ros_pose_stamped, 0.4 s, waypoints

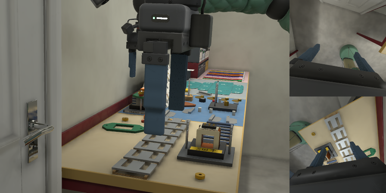R 805 -154 273, 0 -1 -100, 98 -20 0, 76. L 605 470 321, 0 0 -100, 0 -100 0, 110. Base. Camera 518 893 422, 26 -95 -19, -96 -27 4
right_pose: {position: {x: 0.8050, y: -0.1544, z: 0.2730}, orientation: {x: 0.774, y: 0.634, z: -0.002, w: 0.002}}
right_gripper: {position: 0.0760}
left_pose: {position: {x: 0.6055, y: 0.4704, z: 0.3206}, orientation: {x: 1.000, y: 0.000, z: -0.001, w: 0.001}}
left_gripper: {position: 0.1100}
base: {forward: 0.0000, left: 0.0000, turn_left: 0.000}

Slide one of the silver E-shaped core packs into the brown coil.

right_pose: {position: {x: 0.8057, y: -0.1375, z: 0.2320}, orientation: {x: 0.945, y: 0.327, z: -0.003, w: -0.003}}
right_gripper: {position: 0.0610}
left_pose: {position: {x: 0.6051, y: 0.4709, z: 0.3205}, orientation: {x: 1.000, y: 0.000, z: 0.000, w: 0.000}}
base: {forward: -0.0001, left: 0.0006, turn_left: 0.000}
